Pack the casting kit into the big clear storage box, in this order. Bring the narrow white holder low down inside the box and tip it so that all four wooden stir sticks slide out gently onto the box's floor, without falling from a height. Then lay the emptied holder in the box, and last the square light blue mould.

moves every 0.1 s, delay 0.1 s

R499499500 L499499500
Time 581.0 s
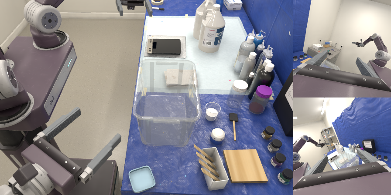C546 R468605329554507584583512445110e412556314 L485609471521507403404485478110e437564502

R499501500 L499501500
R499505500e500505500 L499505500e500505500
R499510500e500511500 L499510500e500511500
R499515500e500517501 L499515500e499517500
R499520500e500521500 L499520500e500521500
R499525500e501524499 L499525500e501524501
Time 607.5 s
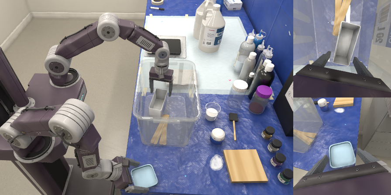C546 R490735356561577521533500406110e449620341 L513712464500600499403501524086e454614461

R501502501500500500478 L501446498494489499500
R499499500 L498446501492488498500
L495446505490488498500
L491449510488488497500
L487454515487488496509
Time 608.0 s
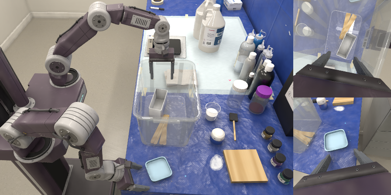C546 R490737356561577521533500406088e449621342 L512684464505599486400506503086e445604466

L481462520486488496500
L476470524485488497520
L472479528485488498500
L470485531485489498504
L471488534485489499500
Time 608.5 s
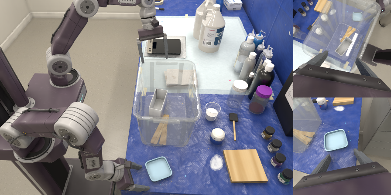C546 R490736356561577521533500406088e449621342 L503668475516593466402510481106e433596474

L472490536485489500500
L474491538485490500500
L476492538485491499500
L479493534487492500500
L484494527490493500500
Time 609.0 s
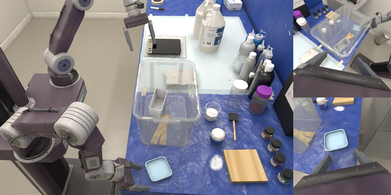C546 R490736356561577521533500406088e449621342 L489663494527580446408504461110e426597487

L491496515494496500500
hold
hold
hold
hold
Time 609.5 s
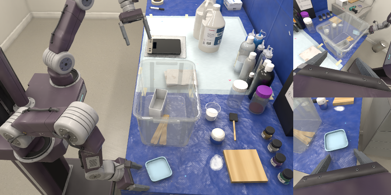C546 R490736356561577521533500406088e449621342 L485661502530574440411500455110e425600494

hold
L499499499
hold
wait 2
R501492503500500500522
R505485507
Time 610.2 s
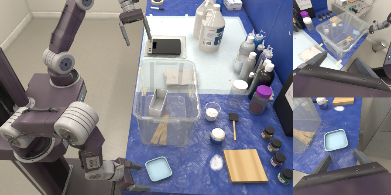C546 R491736357561577521533500406088e449620342 L485661501530574440411500455110e425600494

R512483513
R519486518500499499500
R525492518
R528499515500499500500
R526507512
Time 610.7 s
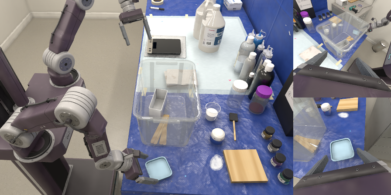C546 R500730364561576522533500406110e448615350 L485661501530574440411500455110e425600494

R521512509500499500500
R513513505
R506512502
R502507500
hold
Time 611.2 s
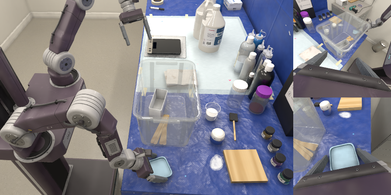C546 R508737368560577522535500406110e453622354 L485661501530574440411500455110e425600494

hold
R499499499500500500478
hold
hold
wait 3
R499485500500497499504
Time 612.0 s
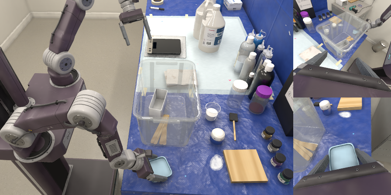C546 R509737368560577522535500406100e453622354 L485661501530574440411500455110e425600494

R500470500501494498500
R501458500503489496500 L498499499
R503452499504484495500
R505447497504481494500
R507445495503481494500
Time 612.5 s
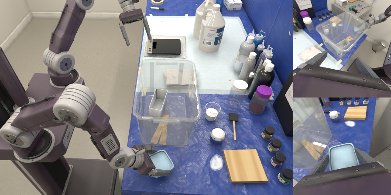C546 R510718368559572535551500414100e443609349 L485662501530574440411500455110e425600494

R509445495503481495500
R510444496502482496500
R509443498500482497500
R509444502499482499500
R509446508497481501500
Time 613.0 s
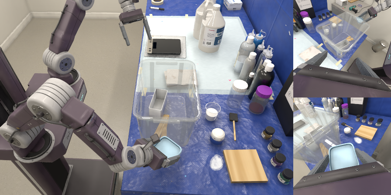C546 R515689366549567555576498435100e435602346 L485662501530574440411500455110e425600494

R509450516495481502500
R508457526493482503500
R507464536493483504500
R505474546492484504500
R502484552491486504500
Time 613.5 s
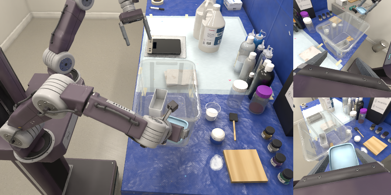C546 R519668377528575560592497460100e439604351 L485662501530574440411500455110e425600494

R498495554490488503500
R495504554490489502500
R492514551490490501500
R492524547489492501500
R491535539489494502500
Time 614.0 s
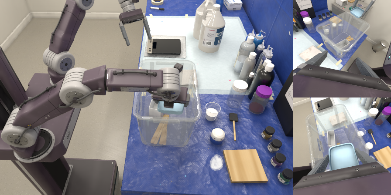C546 R518669407510588547599498483100e448613371 L485662502530574440411500455110e425600493

R491543530489495502500
R492550520489496502500
R493553512490497502500
R493555507491498502500
R494555505491498501500
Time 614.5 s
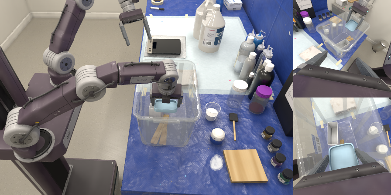C546 R515691419503595530600500491100e451622381 L485662502530574440411500455110e425600493

R494555504492498500500
R495554504493499500500
R496550502
R498544499498500499500
R499536497
